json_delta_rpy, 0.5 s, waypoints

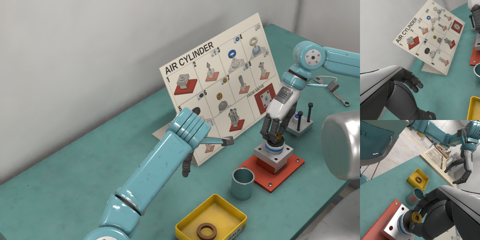R 514 -102 126, 1 -1 -100, -18 98 -1, 20, tips 15 30 123, 24 66 125, 6 65 125. L 525 190 172, 0 0 -100, -96 28 0, 57, tips 15 -10 124, 21 -83 126, 4 -83 125. Base. Camera -159 616 1005, 64 -40 -66, -52 -85 0

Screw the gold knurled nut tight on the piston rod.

{"right": {"position": {"x": 0.7, "y": 0.3, "z": 1.0}, "rotation": {"roll": 0.7, "pitch": 0.2, "yaw": -59.2}, "grip": 0.06, "thumb": {"thumb_x": 1.6, "thumb_y": 11.1, "thumb_z": -3.0}, "index": {"index_x": -1.0, "index_y": -7.0, "index_z": -1.1}, "middle": {"middle_x": 0.0, "middle_y": -7.5, "middle_z": -2.0}}, "left": {"position": {"x": 0.3, "y": -0.2, "z": -0.2}, "rotation": {"roll": -0.1, "pitch": 0.4, "yaw": -0.3}, "grip": 0.61, "thumb": {"thumb_x": 0.1, "thumb_y": 0.1, "thumb_z": 0.0}, "index": {"index_x": 0.0, "index_y": -0.2, "index_z": 0.0}, "middle": {"middle_x": 0.0, "middle_y": -0.1, "middle_z": 0.0}}, "base": {"forward": -0.2, "left": 0.0, "turn_left": 0.0}}
